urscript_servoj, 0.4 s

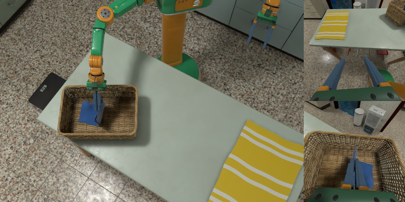R joints 93 74 -110 57 -83 36 0, 472 -518 936, 61 -22 -76, -29 -96 5, 3. L joints 69 95 -55 120 -75 62 -9, 381 244 1038, 52 -37 -77, -58 -81 0, 60. Torso joints 801. Camera 1056 -362 2274, -39 6 -92, 23 97 -3
servoj([1.6211, 1.2842, -1.9112, 1.0002, -1.4478, 0.6328, -0.0026]) # right
rq_move(246) # right
servoj([1.2122, 1.6512, -0.9660, 2.1023, -1.3104, 1.0787, -0.1645]) # left
rq_move(63) # left
set_torso([0.801])

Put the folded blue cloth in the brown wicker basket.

servoj([1.4558, 1.0993, -1.9280, 0.9270, -1.3971, 0.5362, 0.1210]) # right
rq_move(255) # right
servoj([1.2124, 1.6528, -0.9661, 2.1037, -1.3093, 1.0778, -0.1649]) # left
